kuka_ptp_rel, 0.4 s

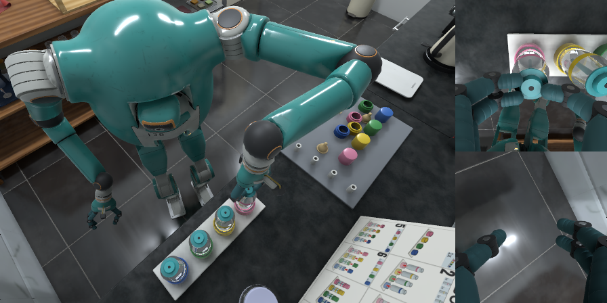R joints -18 24 -21 92 149 45 -36, 149 -386 465, 35 -37 -86, -15 -93 34, 61, tips 0 -39 145, 12 39 146, -12 39 146. L joints 100 63 -71 120 -85 87 8, 412 129 938, 1 -2 -100, 31 -95 2, 18, tips 0 19 130, 12 -17 130, -12 -16 131. Torso joints 440. Base. Camera 598 -35 1536, -46 23 -86, 41 91 3

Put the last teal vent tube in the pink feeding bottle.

R: PTP_REL {A1 0.03, A2 0.02, A3 0.00, A4 0.07, A5 0.05, A6 0.06, A7 -0.04}
R: GRIP(60.9)
L: PTP_REL {A1 -0.58, A2 -0.18, A3 -0.32, A4 -0.01, A5 -0.78, A6 -0.42, A7 0.00}
L: GRIP(20.7)
L: SET_thumb({thumb_x 0.0, thumb_y 5.6, thumb_z 1.5})
L: SET_index({index_x 0.0, index_y -5.1, index_z 1.4})
L: SET_middle({middle_x 0.0, middle_y -4.8, middle_z 0.8})
